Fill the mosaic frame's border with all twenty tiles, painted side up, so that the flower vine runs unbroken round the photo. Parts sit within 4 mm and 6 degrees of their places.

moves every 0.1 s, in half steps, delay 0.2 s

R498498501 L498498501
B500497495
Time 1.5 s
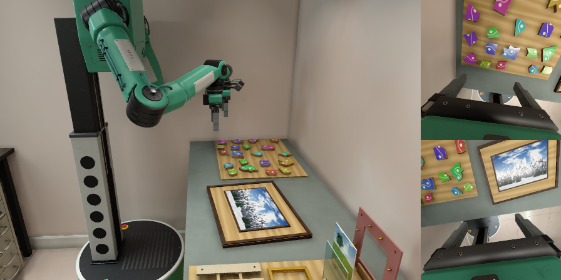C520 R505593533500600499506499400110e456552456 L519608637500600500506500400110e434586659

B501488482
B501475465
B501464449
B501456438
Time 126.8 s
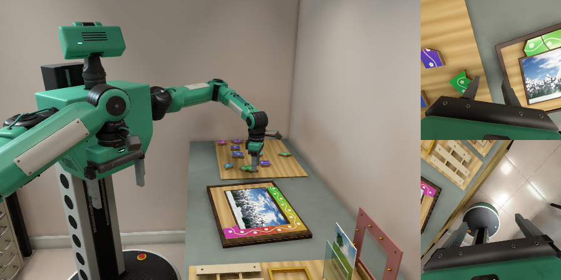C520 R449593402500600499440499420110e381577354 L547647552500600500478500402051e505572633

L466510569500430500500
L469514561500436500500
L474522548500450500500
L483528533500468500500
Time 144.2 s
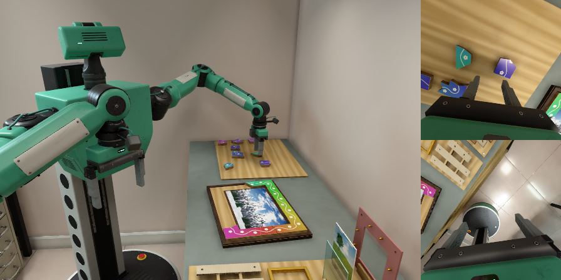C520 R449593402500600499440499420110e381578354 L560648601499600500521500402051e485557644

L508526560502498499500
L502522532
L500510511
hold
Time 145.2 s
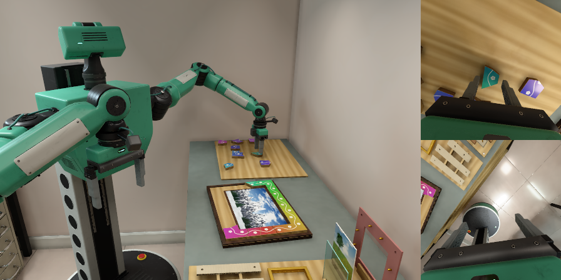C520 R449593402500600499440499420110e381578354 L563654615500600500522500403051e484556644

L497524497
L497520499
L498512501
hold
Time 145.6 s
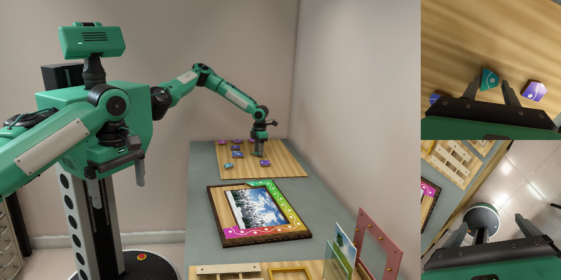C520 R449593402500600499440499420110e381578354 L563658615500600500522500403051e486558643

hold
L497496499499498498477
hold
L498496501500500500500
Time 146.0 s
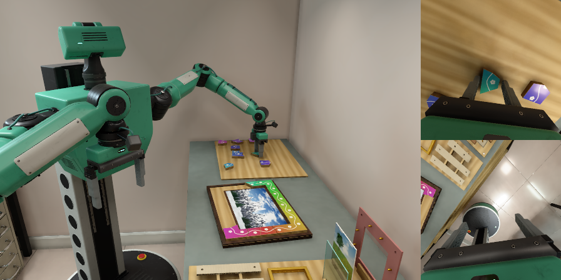C520 R449593402500600499440499420110e381578354 L562659615500600500523500403045e486558643

L498498501
Le497510503
hold
hold
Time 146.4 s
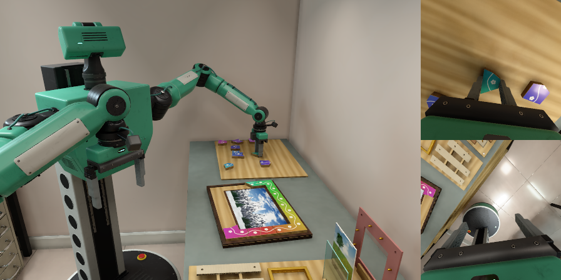C520 R449593402500600499440499420110e381578354 L562659615500600500523500403038e486558643

hold
L497482499
L497466499
L497458493500506500500
L493460483500516500500
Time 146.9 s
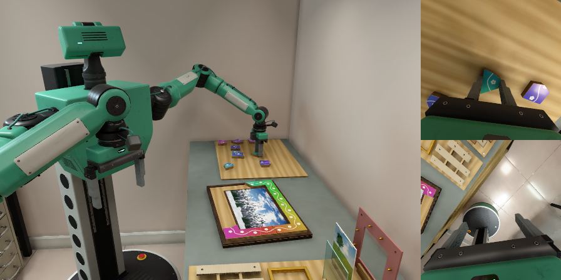C520 R449593402500600499440499420110e381577354 L563657615500600500523500403038e485558644

L489466468500534500500
L481474456500550500500
L478482442500562500500
L475488435500570500500
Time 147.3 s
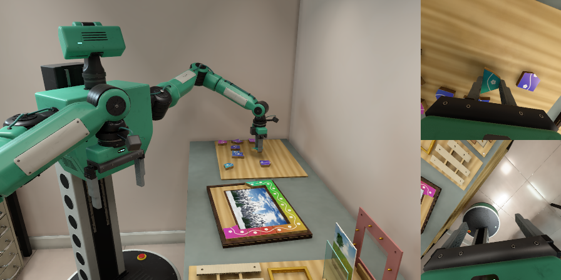C520 R449593402500600499440499420110e381577354 L561650610500600500506500400038e483557645

L475492430500574500500
L475496430498574501500
L475498430498574501500
L473498431500574500500
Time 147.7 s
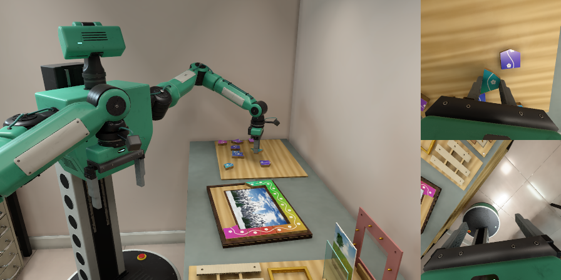C520 R449593402500600499440499420110e381577354 L556648597500600500457500410038e485557644

L474498433500574500500
L475498430498574501500
L475498430498574501500e525526492
L473496431500574500500
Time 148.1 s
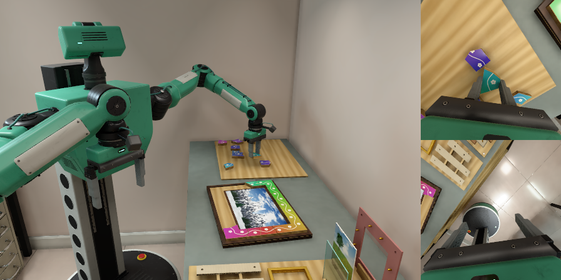C520 R449593402500600499440499420110e381577354 L551648581500600500413500450038e489560642

L473496431500574500500
L473498431500574500500
L476500432500574500500
L476498432500574500500
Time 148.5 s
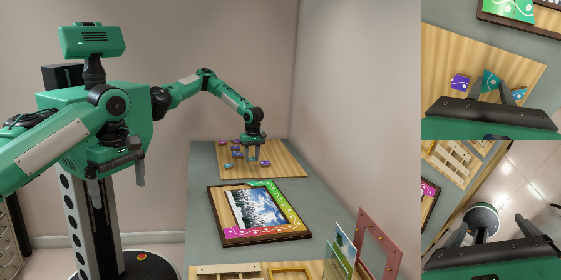C520 R449593402500600499440499420110e381578354 L546648568500600500400500495038e495565640

L475498430498574501500
L473498431498574501500
L473498431500574500500
L476500432499572498500
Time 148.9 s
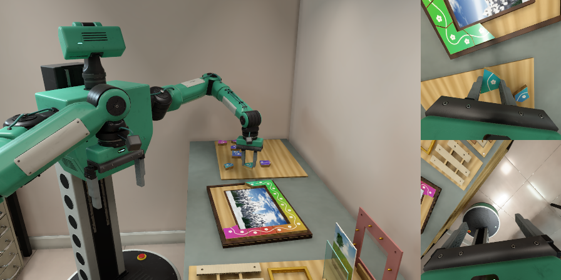C520 R449593402500600499440499420110e381578354 L541648554499600500412500547038e503571635

L476502432500572500500
L476504432500572500500
L476508438498568501500
L480512448498558501500
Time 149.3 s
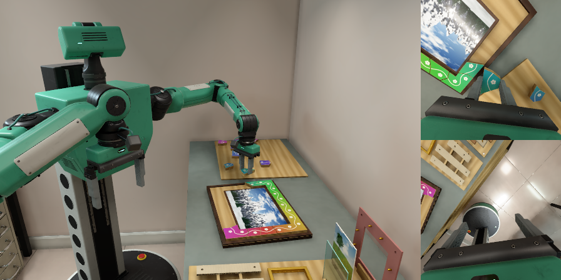C520 R449593402500600499440499420110e381578354 L537649540500600500447499585038e512580627

L485516463500540500500e528520469
L490518476499526498500e519514477
L494510490499512498500
L495504498
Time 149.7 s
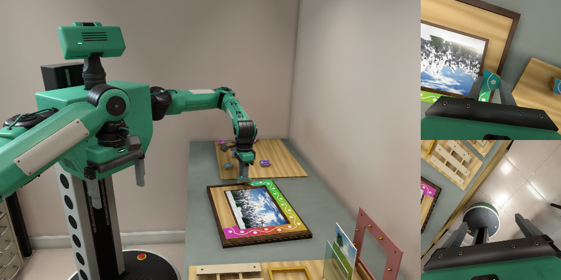C520 R449593402500600499440499420110e381577354 L533652530500600500482500598038e517585621

L498498501500500500500
hold
hold
hold
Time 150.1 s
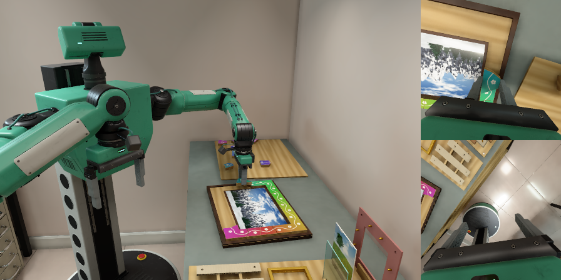C520 R449593402500600499440499420110e381577354 L533653529500600500485500599038e517585621

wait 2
L500504500
L503512501
L503518501
L501518502
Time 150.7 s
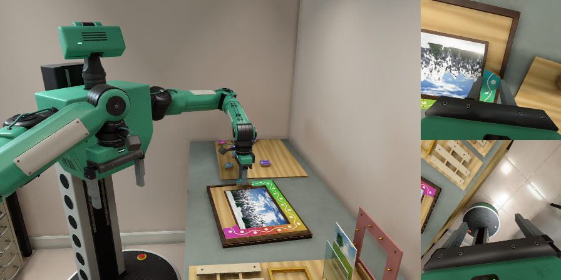C520 R449593402500600499440499420110e381577354 L533655529500600500485500599038e518586620

L500516500
L500512500
L500506500
L500502500
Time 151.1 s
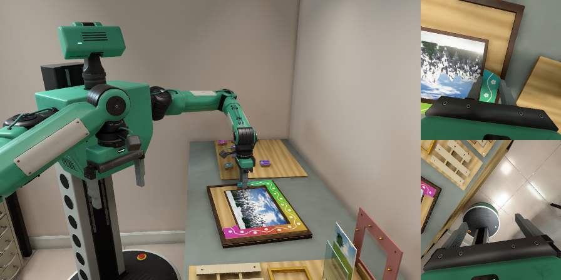C520 R449593402500600499440499420110e381577354 L534658530500600500485500599038e518587620

hold
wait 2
L500500500500500500513
hold
hold
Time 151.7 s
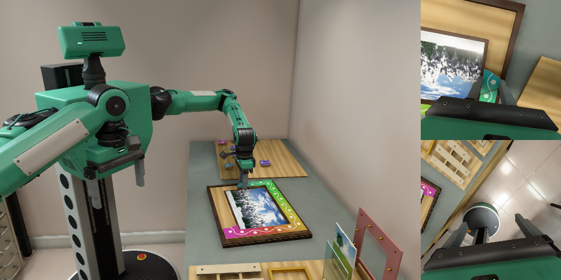C520 R449593402500600499440499420110e381577354 L534658529500600500485500599046e518587620

hold
L496490502
L498476501
L497464508500498500500
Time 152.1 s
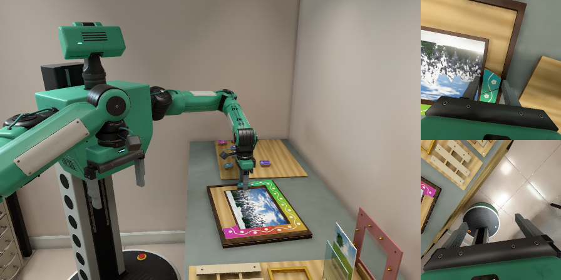C520 R449593402500600499440499420110e381577354 L534658529500600500485500599051e518587620

L492460518500496500500
L487462542500490500500
L481466569500482500500
L474474593500476500500
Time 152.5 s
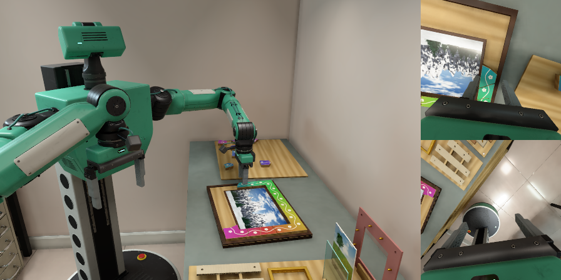C520 R449593402500600499440499420110e381577354 L533650534500600500482500598051e514582624

L468484611500472500500
L468494620500470500500
L467502622500470500500e389416557
L469508617500472500500
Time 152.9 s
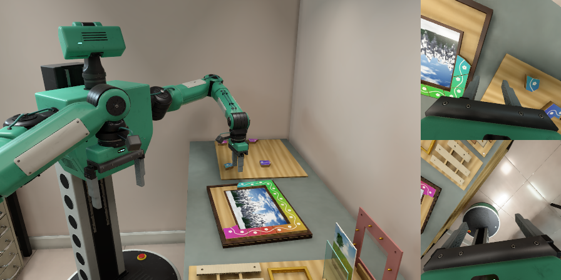C520 R449593402500600499440499420110e381577354 L527647555500600500463500593051e496565639

L472514605500474500500
L478522583503478501500
L484528554503486501500
L491524530500492500500
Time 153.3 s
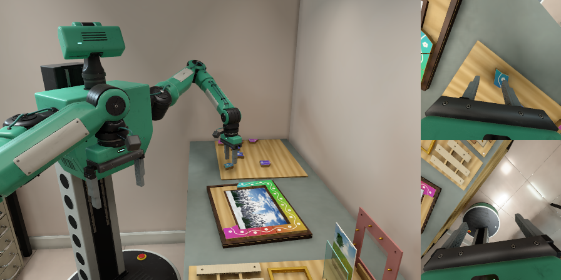C520 R449593402500600499440499420110e381578354 L522650577500600500447500585051e477551646

L495510513
L497500503
hold
hold
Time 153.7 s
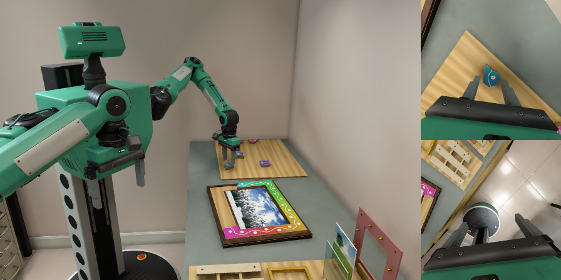C520 R449593402500600499440499420110e381578354 L521654581500600499444500583051e475549646

hold
L498510501
L496522502500502500500
L496526502
L498520501
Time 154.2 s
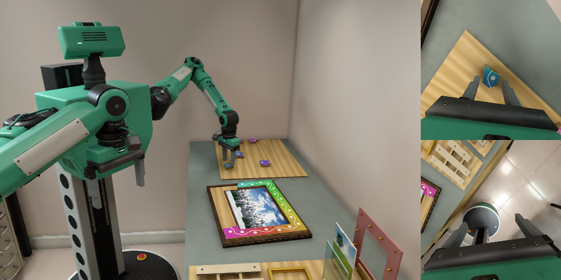C520 R449593402500600499440499420110e381578354 L521656581500600500444500583051e477550646

L497512499
hold
hold
L500498500502500499477
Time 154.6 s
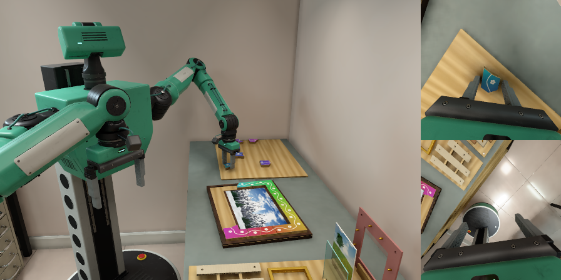C520 R449593402500600499440499420110e381578354 L521659581500600500444500583051e479551645

hold
L498498501500500500500
hold
hold
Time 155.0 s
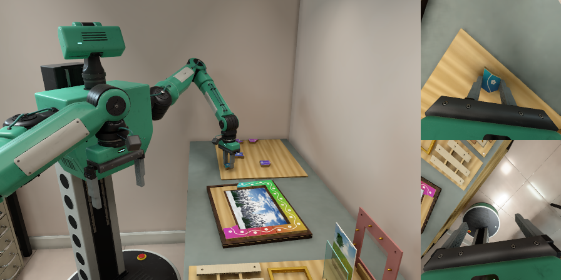C520 R449593402500600499440499420110e381578354 L521659581500600500445500583038e479551645

hold
L497482499
L499466498
L498458494500492500500e481496506
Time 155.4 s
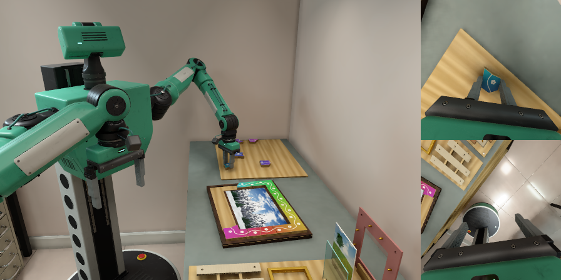C520 R449593402500600499440499420110e381578354 L521658581500600500444500583038e478551645

L499460487500482500500e487504505
L499466477500466500500
L499474466500452500500
L499482457500438500500
